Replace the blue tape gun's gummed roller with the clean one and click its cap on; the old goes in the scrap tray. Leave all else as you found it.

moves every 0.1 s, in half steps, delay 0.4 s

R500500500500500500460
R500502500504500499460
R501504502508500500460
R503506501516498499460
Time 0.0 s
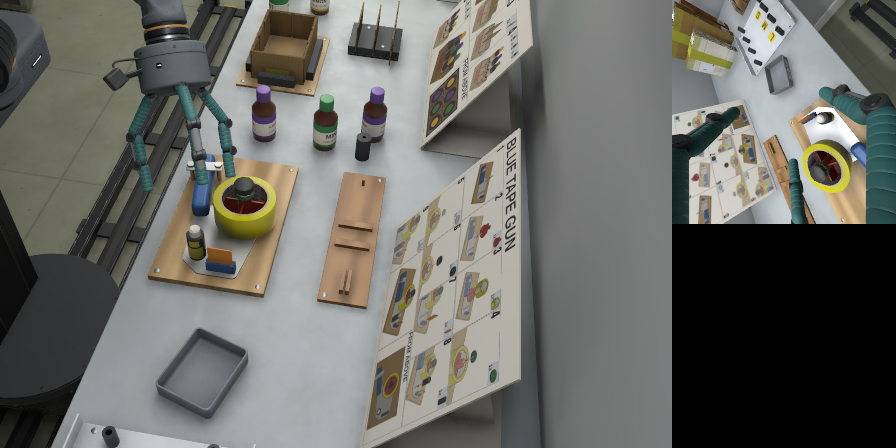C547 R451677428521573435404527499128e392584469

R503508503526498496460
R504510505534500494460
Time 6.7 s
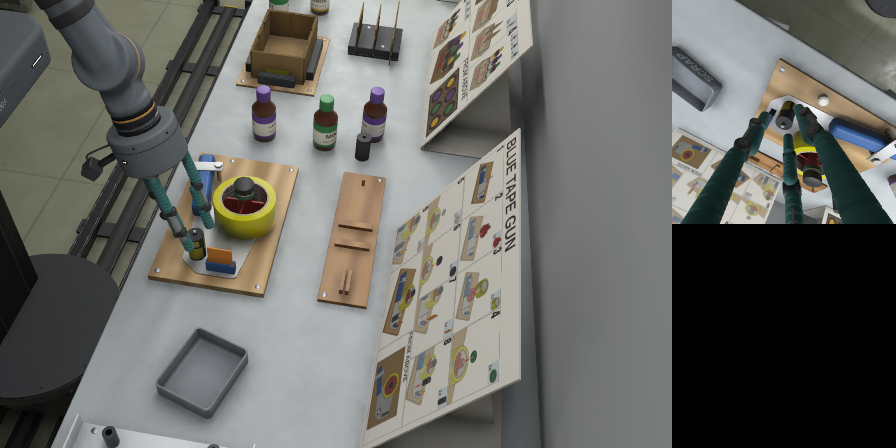C547 R447706431529595486415532542041e393588450

R499500498
hold
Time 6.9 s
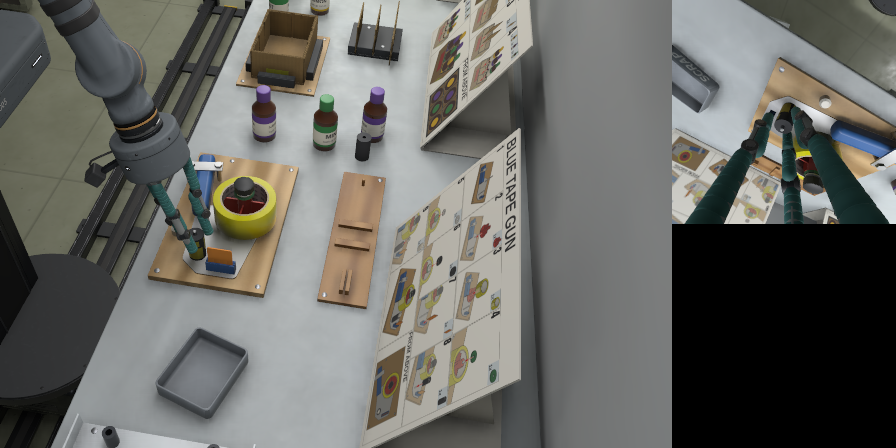C547 R447707431529595486415532542030e394588450

hold
R499484496
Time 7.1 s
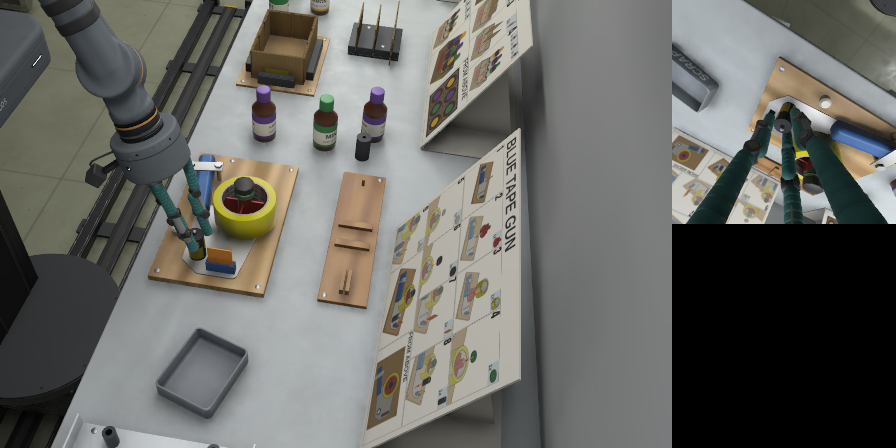C547 R447707431529595486415532542029e394588450

R499466496
R499444496
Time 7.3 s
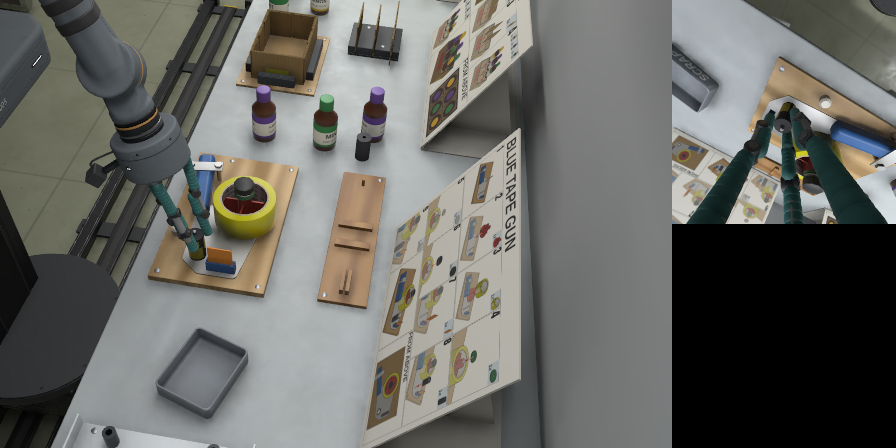C547 R447707431529595486415532542029e394588450

R499434496
R499438498499502496500
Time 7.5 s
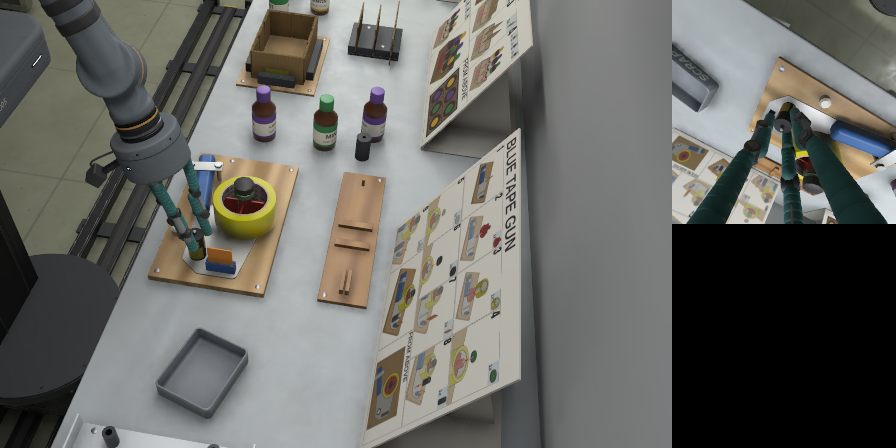C547 R447707431528595486415531542029e394588450

R503448495499502498500
R506458479500504500500
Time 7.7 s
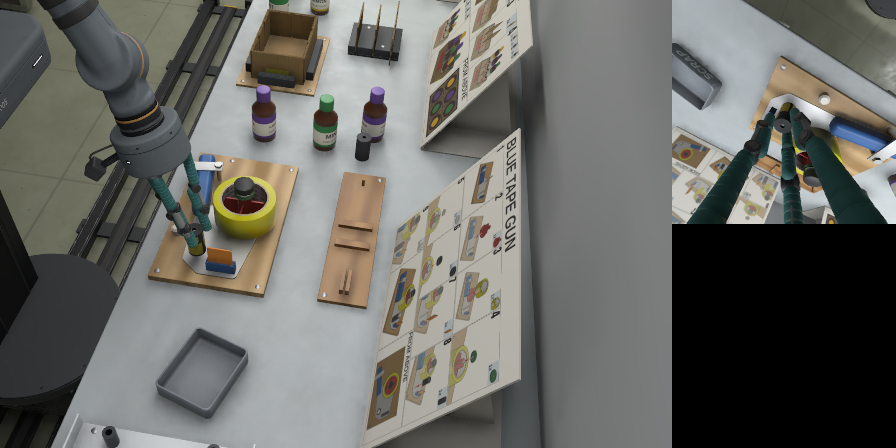C547 R447701431528595486415531542028e389586450

R510468459500508500500
R514488433500510500500
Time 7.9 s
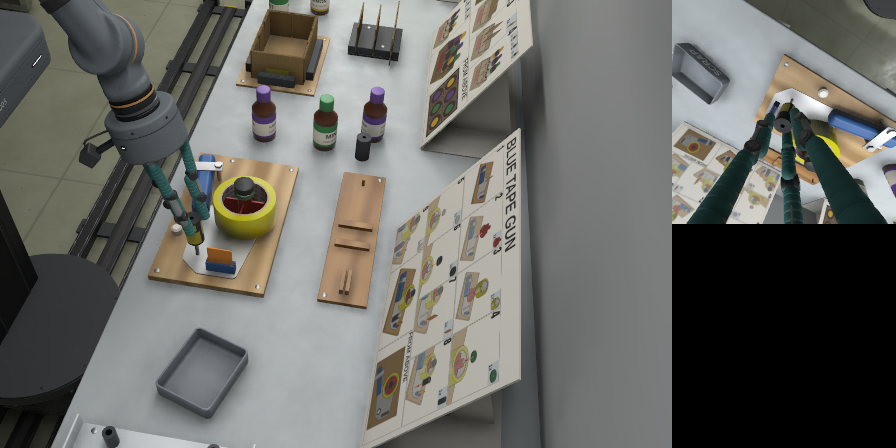C547 R447695430529595486415532543028e384584451

R518504410500512500500
R522510397500512500500
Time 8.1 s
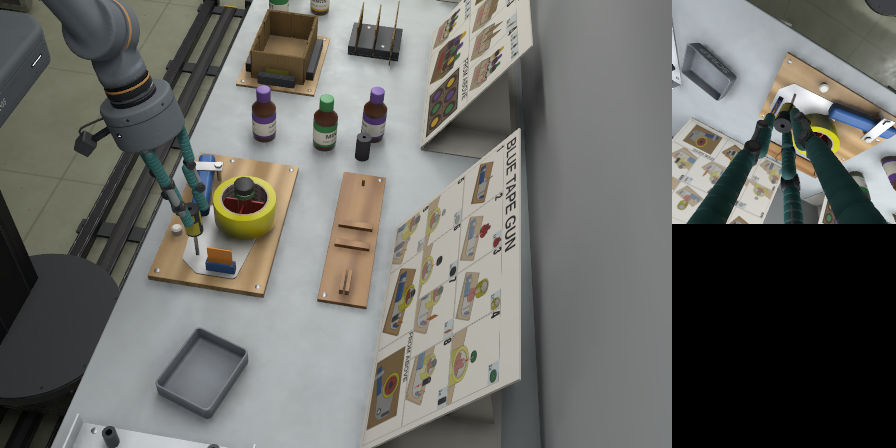C547 R447690429528595485416532543028e382583451

R523510394497512499500
R521510395497512499500
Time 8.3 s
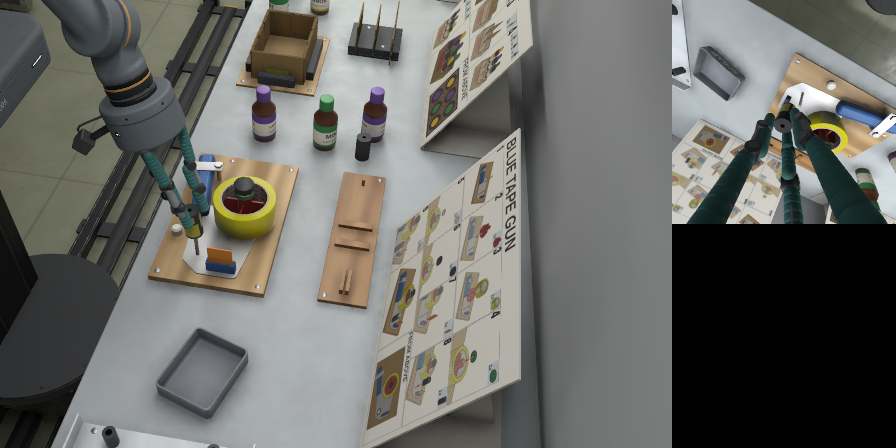C547 R449688422528595484418532547028e383584449

R520510397497512497500
R521516399497512497500
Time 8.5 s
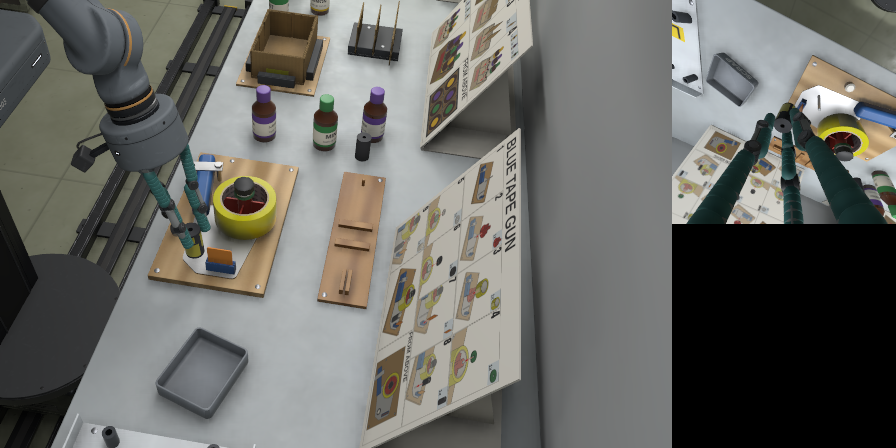C547 R451690411526595484419531551028e386587443

R520524404497510499500
R516532426497510499500
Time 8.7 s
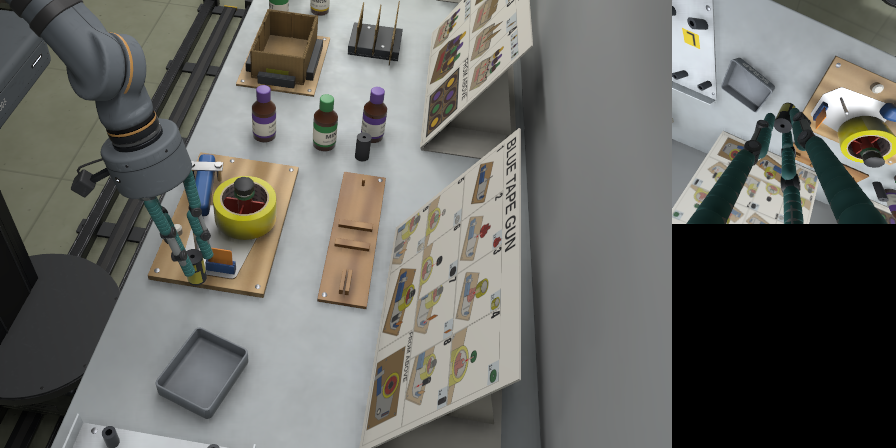C547 R453691400525595483422531554028e390591437

R512536450497508499500
R507528475
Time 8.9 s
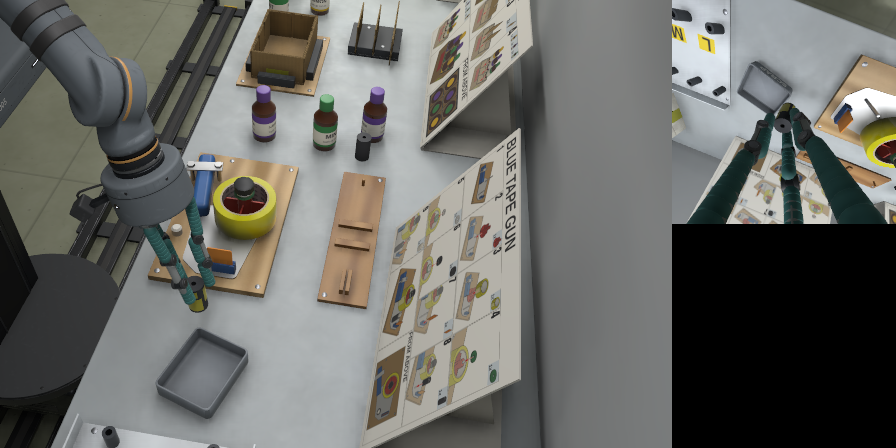C547 R455692389525595481424531557028e393595432

R505516488497502499500
R503506495
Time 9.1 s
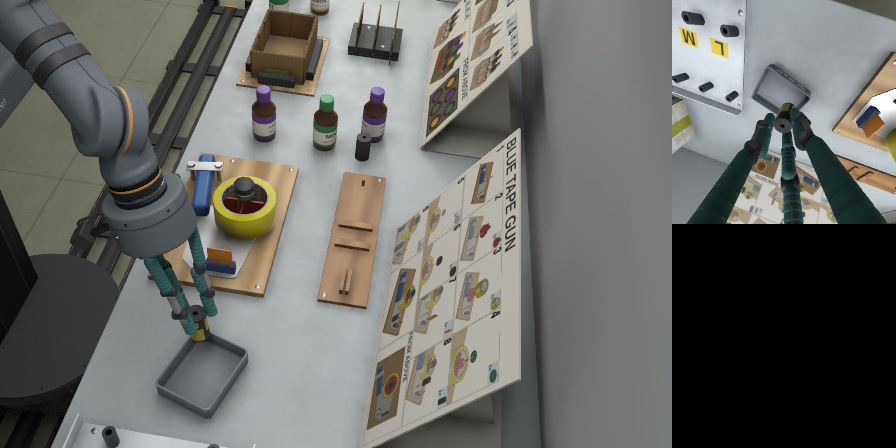C547 R457696380524595481426531560028e397600426

hold
hold
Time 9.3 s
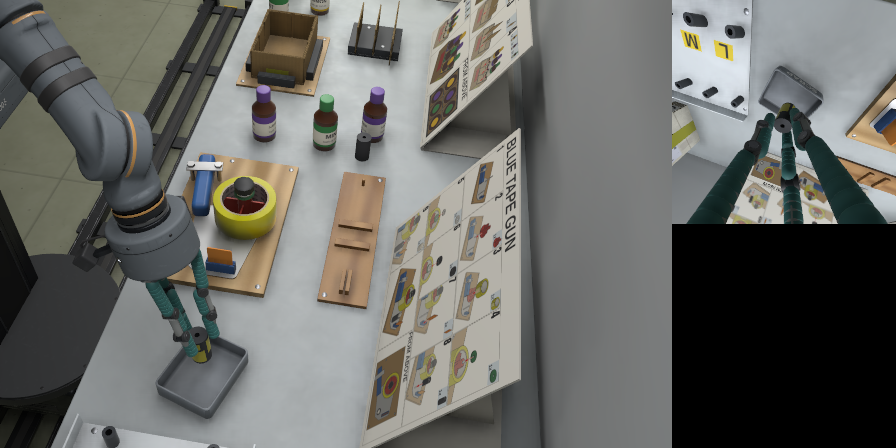C547 R458699377524595480427531561028e398602424

hold
R501514502501500502500
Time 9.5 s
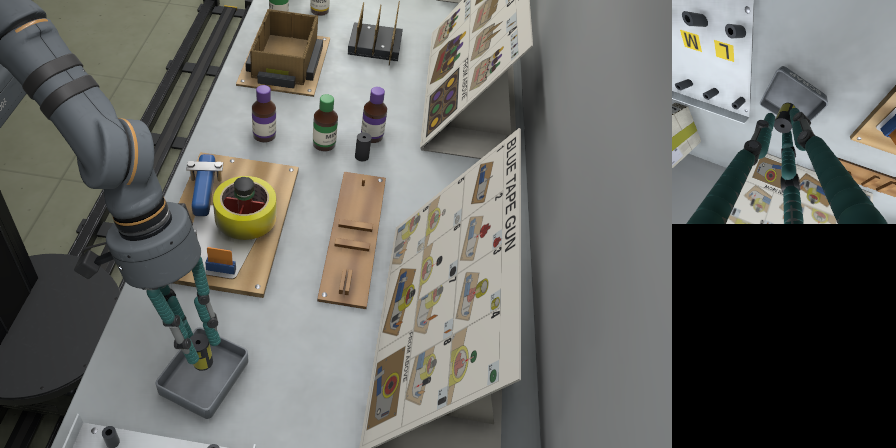C547 R458700377524595479428532561028e399603424

R501530502504500505500
R500538500504500505500
R500538500502500506500
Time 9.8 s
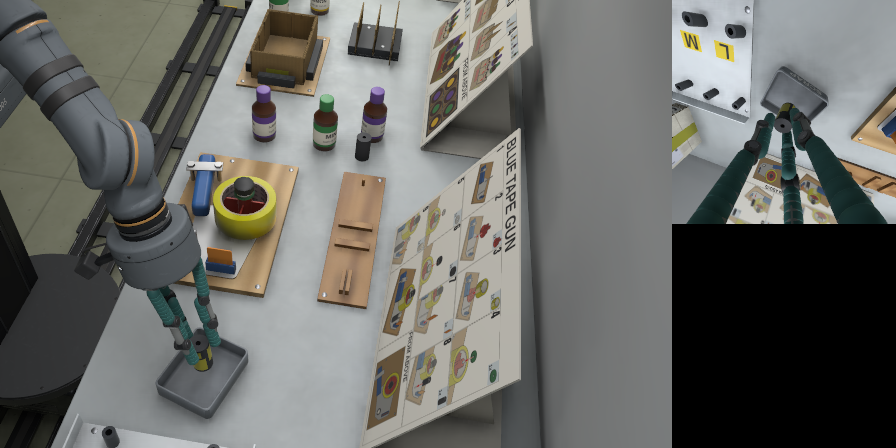C547 R458700377524595479428532561028e399603424

R500530500
R500520500500500500516
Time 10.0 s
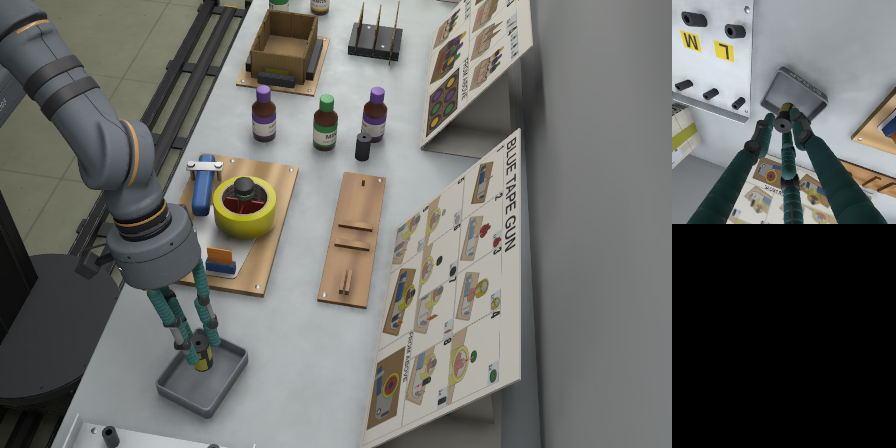C547 R458702377523595479428531562028e400604423

hold
hold
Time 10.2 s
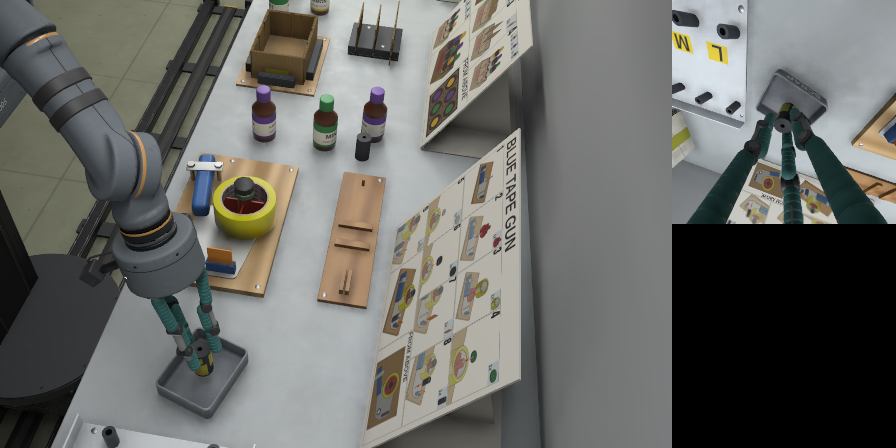C547 R458707377521596481427529562028e402607422

R500500500
hold
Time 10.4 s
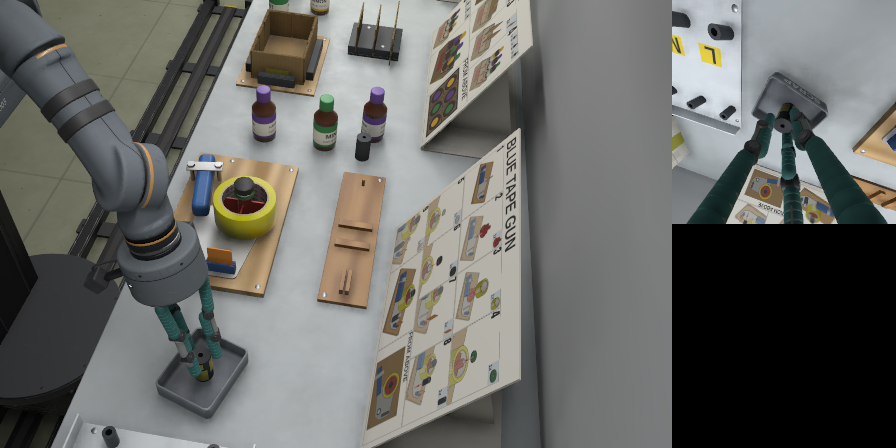C547 R458710377520596481427528562028e403608422

hold
hold
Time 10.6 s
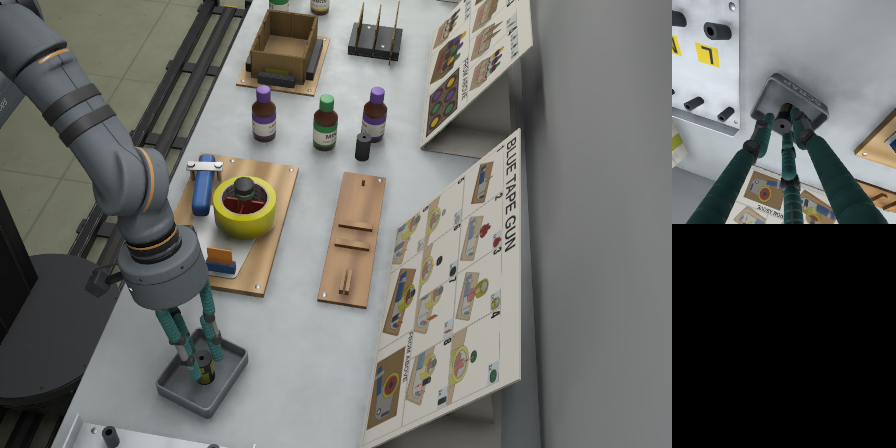C547 R458710377521596481427528562037e403608421

hold
R497484503
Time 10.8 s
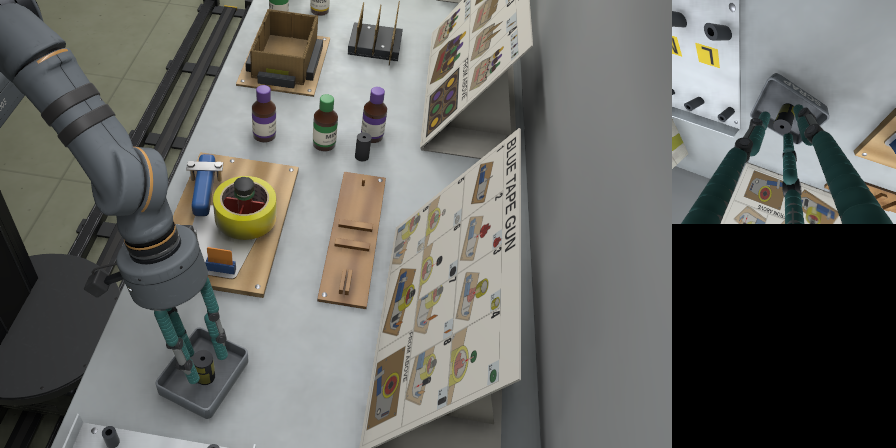C547 R458710377521596481427528562044e403608421

R494468508
R494452521501496502500
R501448537501492502503
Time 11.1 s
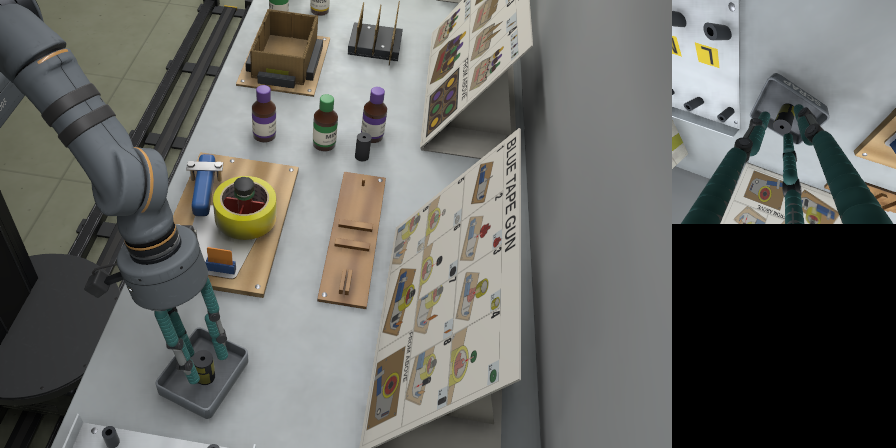C547 R458710377521596481427528562044e403608421

R517462562503484503500
R532482580503476503500
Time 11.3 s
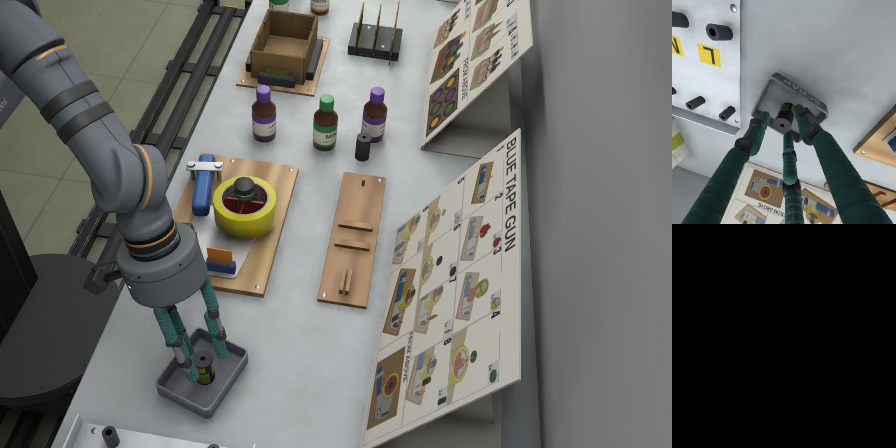C547 R457707377521596481427528562044e402606423

R544494593503470503500
R548496598503468503500
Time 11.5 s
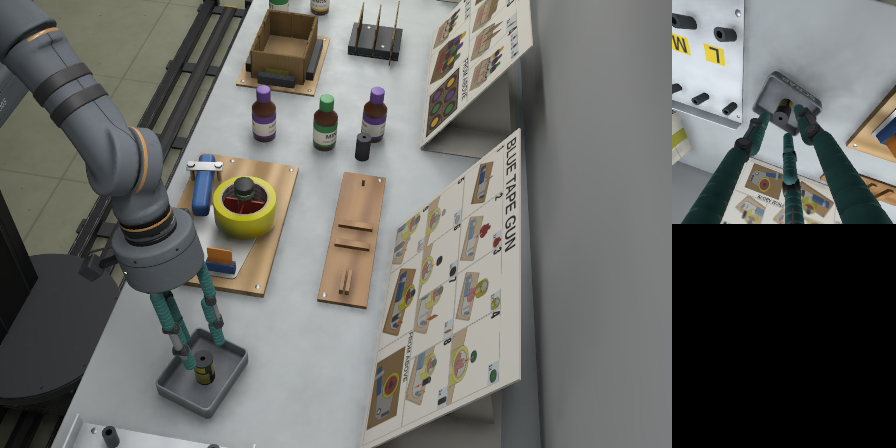C547 R457701381521596482425528560046e400602425

R546496601503468503500
R546496601503468501500
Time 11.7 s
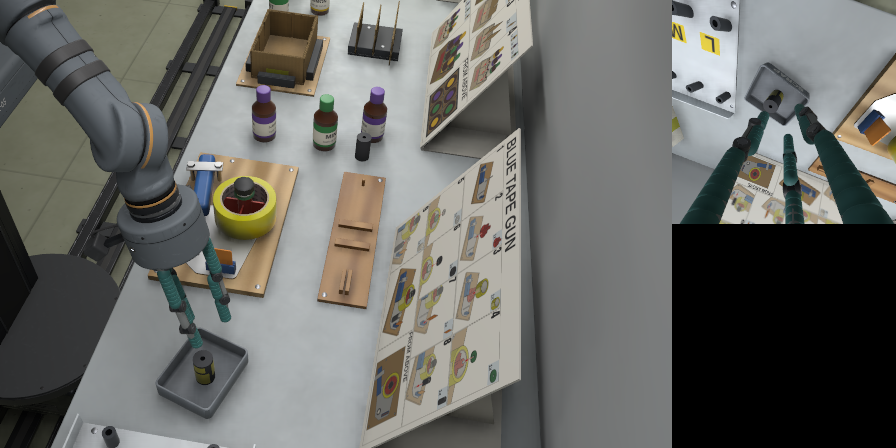C547 R460699389521596484420526554047e401600429

R546496599503468501500
R546496599504468501500
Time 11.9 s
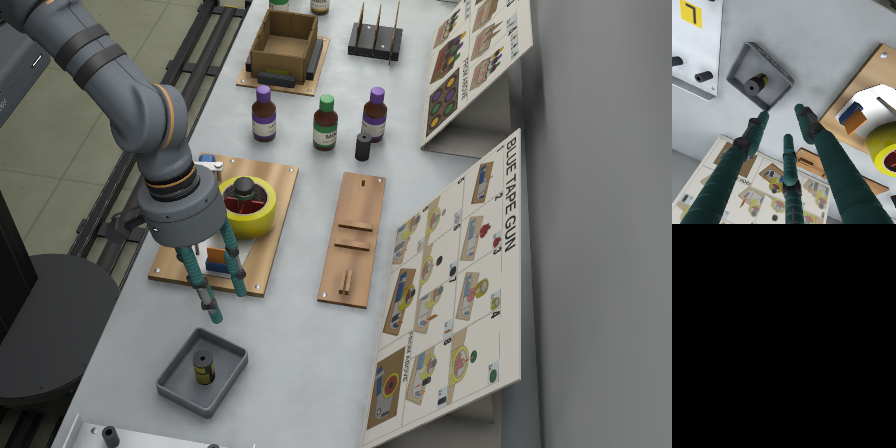C547 R466698400522597488414525544047e403600434

R546496601504468499500
R546494599501468497500
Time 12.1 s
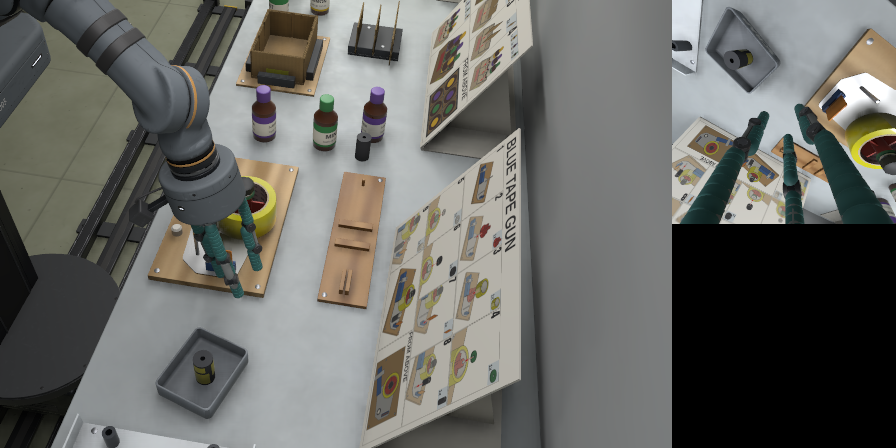C547 R471698411523597491409524533047e406599438

R546494601501468497500
R546494601503468497500
